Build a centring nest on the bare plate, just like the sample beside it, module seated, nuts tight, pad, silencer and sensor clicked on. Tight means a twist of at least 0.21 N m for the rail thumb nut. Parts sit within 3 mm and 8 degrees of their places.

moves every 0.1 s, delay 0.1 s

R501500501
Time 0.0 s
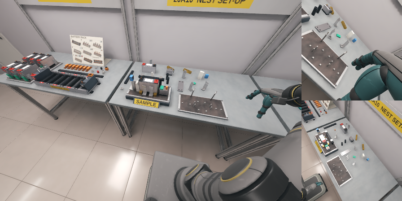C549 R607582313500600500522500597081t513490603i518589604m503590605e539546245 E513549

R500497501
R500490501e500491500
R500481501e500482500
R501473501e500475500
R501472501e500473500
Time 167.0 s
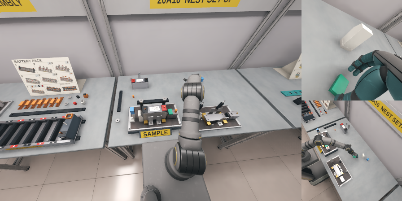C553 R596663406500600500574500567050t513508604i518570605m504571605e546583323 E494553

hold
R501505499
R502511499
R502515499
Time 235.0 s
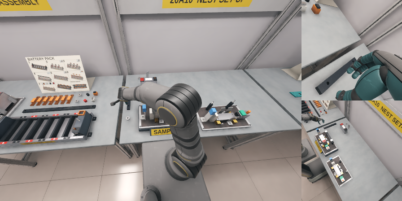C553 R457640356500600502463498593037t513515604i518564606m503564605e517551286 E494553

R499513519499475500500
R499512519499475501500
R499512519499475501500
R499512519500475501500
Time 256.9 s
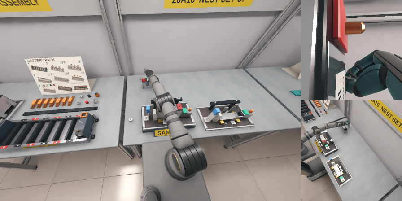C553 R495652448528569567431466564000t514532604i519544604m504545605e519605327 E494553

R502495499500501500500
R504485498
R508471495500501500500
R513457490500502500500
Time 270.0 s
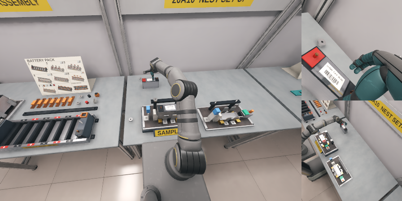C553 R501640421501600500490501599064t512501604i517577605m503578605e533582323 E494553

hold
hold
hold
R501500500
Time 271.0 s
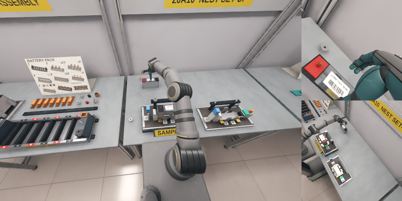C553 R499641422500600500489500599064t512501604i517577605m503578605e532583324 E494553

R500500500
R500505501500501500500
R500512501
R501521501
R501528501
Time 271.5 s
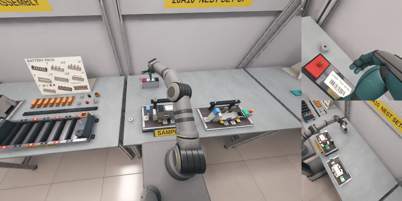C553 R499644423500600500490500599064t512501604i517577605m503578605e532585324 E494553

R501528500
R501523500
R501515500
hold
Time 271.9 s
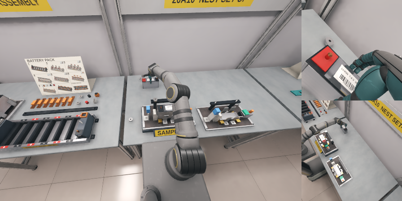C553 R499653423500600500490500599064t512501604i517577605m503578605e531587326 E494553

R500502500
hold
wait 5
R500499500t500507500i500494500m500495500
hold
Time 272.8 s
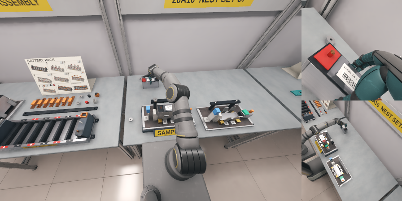C553 R499653423500600500490500599063t512501604i517577605m503578605e531588326 E494553

Rt500507500m500495500
Rt500506500i500494500m500495500
R501499500t500505500m500495500
Rt500501500i501500500m500495500
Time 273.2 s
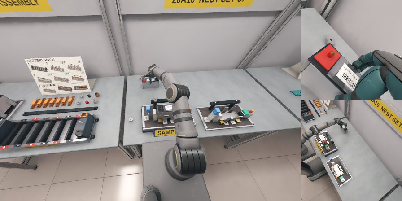C553 R499653423500600500490500599049t512509604i518571605m504571605e531588326 E494553

Rt501507500i500496500m500498500
Rt502521497i500487499m500495499
Rt503533492i499478496m500490498
Rt503536490i499476496m500488498
R502495499500501500500t503536489i499475494m500487497
R506486496500503500500i499475495
R513480492500508500500e507479492
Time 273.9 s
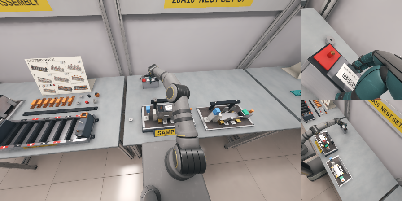C553 R499653422500600499491501600046t513511604i517569605m503570605e532587325 E494553

R522475487501513500500
R529475482501518500500
R534474478501522500500
R537477476500524500500
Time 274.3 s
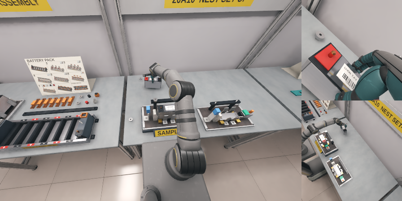C553 R507647417500600500509500600046t513511605i517569605m503570605e534577320 E494553

R539478476500524500500
R539480475500524500500
R539481476500525500500
R539481476500525499500
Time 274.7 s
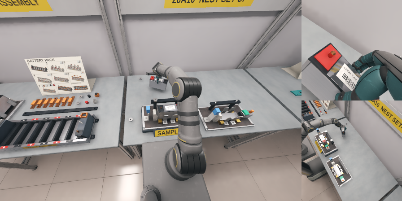C553 R520642410499600500535500594046t513511605i517569605m503570605e534567313 E494553

R539481475500525499500
R539481475500524499500
R538481475500524500500
R539481476500525500500
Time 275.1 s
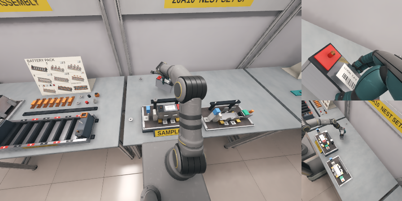C553 R532637402500600500560500580046t513511605i517569605m503570605e534561307 E494553

R539482476500525500500
R539482476499525499500
R539482475499524499500t502536489
R539481475500524500500
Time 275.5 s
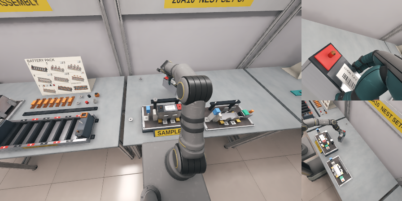C553 R545633394500600500580500560046t513511605i517569605m503570605e535558303 E494553

R538482475500525500500
R539482476500525500500
R538482476499525500500
R539482476499524499500
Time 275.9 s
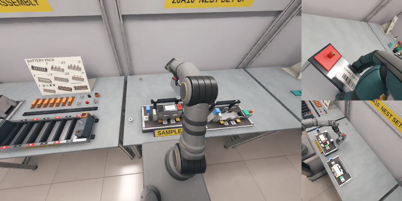C553 R558628386499600500594500535046t512511605i517569605m503570605e536555300 E494553

R538482476500524499500
R538482476500524499500
R538482476500524500500
R538482476500525500500
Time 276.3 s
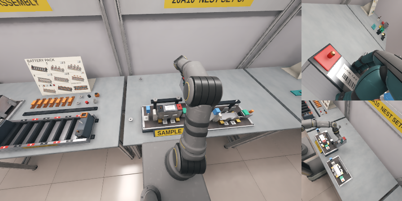C553 R570624379500600501600500508046t512511605i517569605m503570605e538554299 E494553

R538482475500525500500
R538482475500524500500
R538482476499524500500e512502501
R538483476499524500500
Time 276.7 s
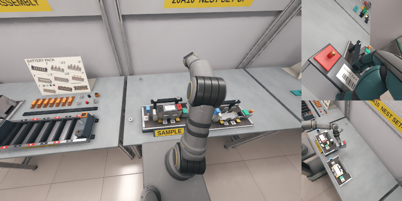C553 R583619371500600501598500480046t512511605i517569605m503570605e541554298 E494553

R538483476500525500500
R538483476500524500500
R538482475500524500500
R538482476500524500500
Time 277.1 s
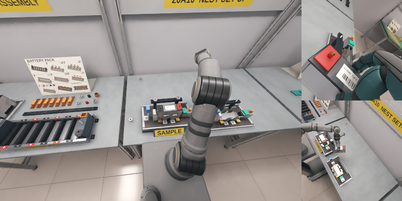C553 R595615363500600501589501454046t512511605i517569605m503570605e545556300 E494553

R538483476500525499500
R538485476500525499500
R538488475499524500500
R538491475499524500500
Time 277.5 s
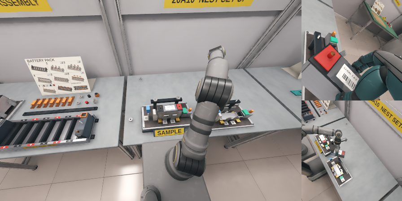C553 R608611356500600501572500431046t512511605i517569605m503570605e550559303 E494553

R537493475500524500500
R537495476500524500500
R537496476500524500500
R537498476500524500500
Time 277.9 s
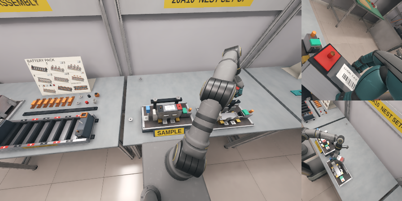C553 R620611348500600500551501414046t512511605i517569605m503570605e557565306 E494553

R537501476500524500500
R536508476500524499500
R535520477500523499500
R530527480500520500500
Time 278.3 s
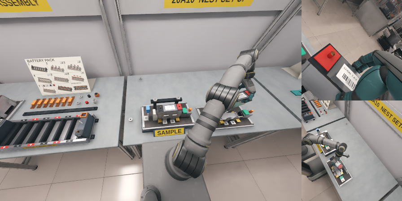C553 R633614340500600501525500403046t512511605i517569605m503570605e569575309 E494553

R524528484500516500500
R516520488500511500500
R508510493
hold
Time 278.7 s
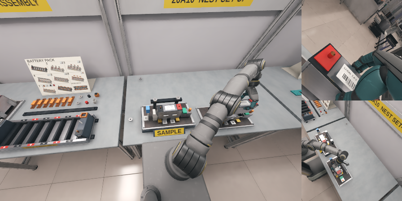C553 R639623336500600500510500401046t512511605i517569605m503570605e576584309 E494553

hold
hold
hold
hold
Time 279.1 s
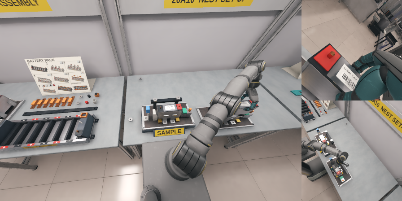C553 R640624336500600500510500400046t512511605i517569605m503570605e576584309 E494553

R498495499
R497495499
hold
hold
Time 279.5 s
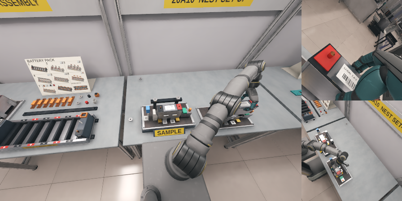C553 R639624336500600501510501400046t512511605i517569605m503570605e576584309 E494553

hold
hold
R498497499500500501500
R498499499500500502500
R498501500
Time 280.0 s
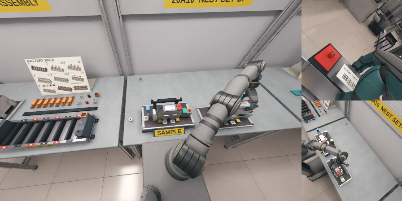C553 R639624336499600501510501400046t512511605i517569605m503570605e576584309 E494553

R498503500
R498503499
R498504499
R499506499
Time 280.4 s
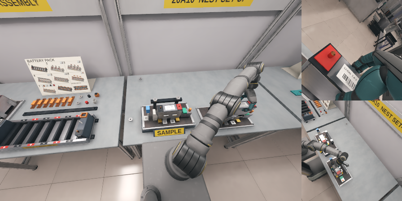C553 R639627336498600500510501400046t512511605i517569605m503570605e576584309 E494553

R499510499
R499517499
R498522500
R498522500
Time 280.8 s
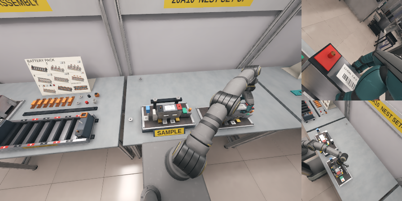C553 R639633336498600500510501400046t512511605i517569605m503570605e575584310 E494553

R498519500
R499513499
R499509499
hold
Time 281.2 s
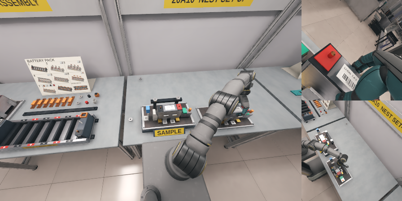C553 R639640336498600500510501400046t512511605i517569605m503570605e575585311 E494553

hold
R499498500
R499498500500500501500
hold
hold
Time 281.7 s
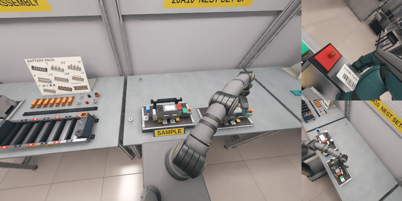C553 R639640336498600501510501400046t512511605i517569605m503570605e576585311 E494553

hold
R499501500t500519497i500487499m500494499
Rt499500500i500499500m500499500
Rt500499500i500501500m500501500
R499501500t500499500i500502500m500502500
Rt500499500i500502500m500502500
Rt500498500i500503500m500503500
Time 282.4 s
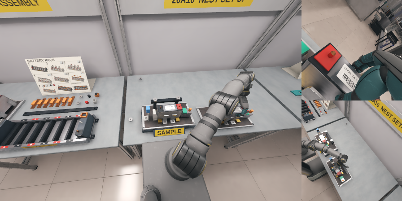C553 R639640336497600501510501400051t512508605i517571605m503572605e576586311 E494553

Rt501490499i500508500m500508500
Ri500509500m500509500
Rt501494500i500505500m500505500
Ri501500500m501500500
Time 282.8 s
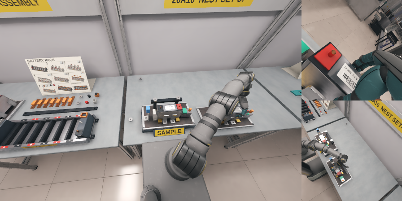C553 R639641336497600501510501400067t513500604i517580606m503580605e576586311 E494553

hold
Rt500501500m500498500
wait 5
R500500501
R501500501
hold
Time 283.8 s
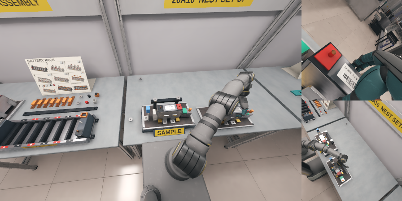C553 R639641336497600501510501400065t513500604i518578606m503578605e576586311 E494553

hold
hold
R499489500t500497500i500503500m500503500
R499477501500499500500t500492500i500508500m500509500
R496462502500498500500t500490499i500509499m500511500
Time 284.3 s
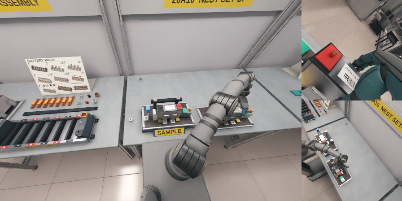C553 R639639336497600501510501400069t513499604i518580606m503580605e576586311 E494553

R492455505500495500500i500507499
R481464511499489499500t500496499
R470480517499482499500
R462494521498477499500e463461497
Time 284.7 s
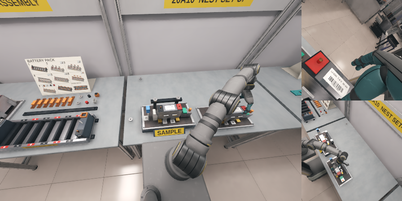C553 R636627339498600500518501402081t513490603i518588605m503589605e570578311 E494553

R459502523498475500500
R458504524498475499500
R458505525499475499500
R458506525499475499500
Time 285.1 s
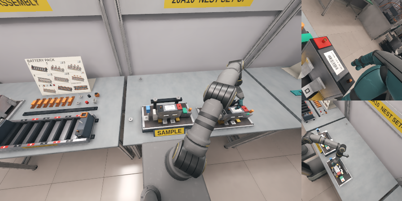C553 R623627346499600498544498410081t513489603i518588605m503589605e559568309 E494553

R458507524499475499500
R458507524499475499500
R458508524499475499500
R458508524499475499500
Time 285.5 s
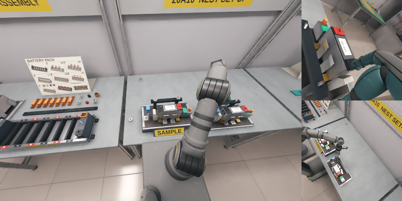C553 R609629354502600497568497426081t513489603i518588605m503589605e550562307 E494553

R458509524499475499500
R459509523499475499500
R459509524499475499500
R459509524499475499500
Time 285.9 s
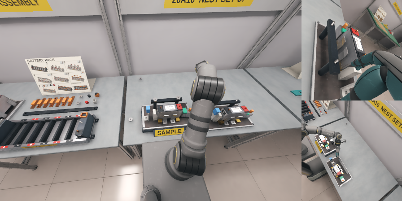C553 R595632362504600496586495449081t513489603i518588605m503589605e544559305 E494553

R458509524500475499500
R458509523500475499500
R459508523500475498500
R459508523500475498500
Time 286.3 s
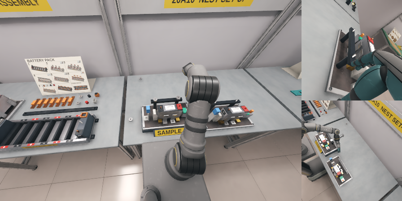C553 R582635369506600497597493475081t513489603i518588605m503589605e539558304 E494553

R459509524500475498500
R458509523500475499500
R458509523500475499500
R459509523500475499500
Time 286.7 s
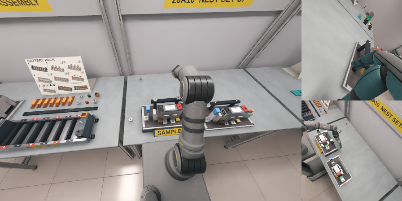C553 R568638377509600499599491504081t513489603i518588605m503589605e535558304 E494553

R459509523501474499500
R459509524501474499500e494502503
R459509523501475499500
R459509523501475499500
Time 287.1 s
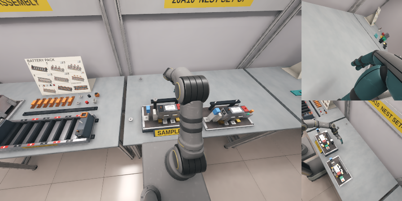C553 R554641385511599502594489533081t513489603i518588605m503589605e532559305 E494553

R459509523501475499500
R459509523501475499500
R459509524502475499500
R459509523502475499500
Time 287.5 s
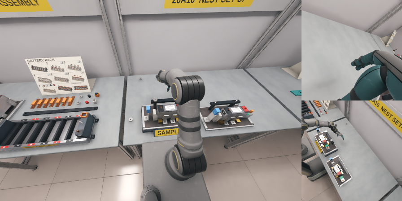C553 R541644393511599506581488557081t513489603i518588605m503589605e529561307 E494553

R460509523502475499500
R460509523502474499500
R460509523502474500500
R460509523501474500500
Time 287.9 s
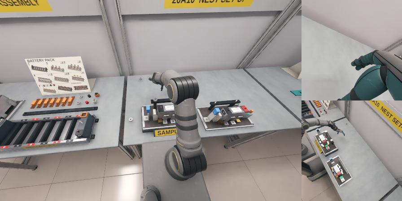C553 R527647401510599511561485578081t513489603i518588605m503589605e526564309 E494553

R459508523501475500500
R460509523502475500500
R460509523502475500500
R460509523502475500500
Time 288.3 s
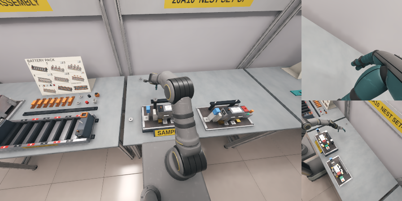C553 R514651408507599514536484592081t513489603i518588605m503589605e525568313 E494553

R460509523502475500500
R461509524502475500500
R460509524502475501500
R460509524502474501500
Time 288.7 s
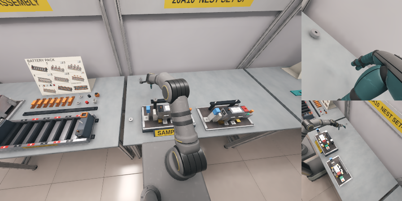C553 R500654416503598517508482598081t513489603i518588605m503589605e525575319 E494553

R461509524502475501500
R464509523502476501500
R467509522502478501500
R473509519502481502500
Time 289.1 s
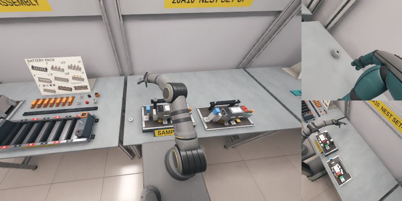C553 R486657423497598519480481596081t513489603i518588605m503589605e528588325 E494553

R480509515502486502500
R489506509501491501500
hold
hold
